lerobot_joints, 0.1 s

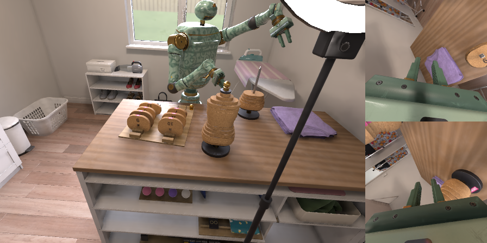R joints 19 19 -27 134 20 -102 -3, 504 -188 999, 88 -6 -48, -42 38 -82, 25. L joints 124 8 -97 52 115 -73 148, 697 19 1286, 66 -27 -70, -71 7 -70, 29. Torso joints 332. Base. Camera 1149 -1144 1443, -62 57 -53, 66 75 5
{"right_j1.pos": 18.9, "right_j2.pos": 19.0, "right_j3.pos": -26.8, "right_j4.pos": 134.3, "right_j5.pos": 19.7, "right_j6.pos": -101.9, "right_j7.pos": -3.4, "right_grip.pos": 23, "left_j1.pos": 124.3, "left_j2.pos": 7.7, "left_j3.pos": -97.1, "left_j4.pos": 52.0, "left_j5.pos": 115.0, "left_j6.pos": -72.6, "left_j7.pos": 147.6, "left_grip.pos": 26, "t1.pos": 331.7, "forward.pos": 0.0, "left.pos": 0.0, "turn_left.pos": 0.0}

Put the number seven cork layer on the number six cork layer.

{"right_j1.pos": 17.9, "right_j2.pos": 17.6, "right_j3.pos": -14.4, "right_j4.pos": 136.2, "right_j5.pos": 36.2, "right_j6.pos": -111.8, "right_j7.pos": -3.0, "right_grip.pos": 25, "left_j1.pos": 124.3, "left_j2.pos": 7.6, "left_j3.pos": -97.1, "left_j4.pos": 51.9, "left_j5.pos": 115.0, "left_j6.pos": -72.7, "left_j7.pos": 147.5, "left_grip.pos": 26, "t1.pos": 331.7, "forward.pos": 0.1, "left.pos": 0.1, "turn_left.pos": 0.0}
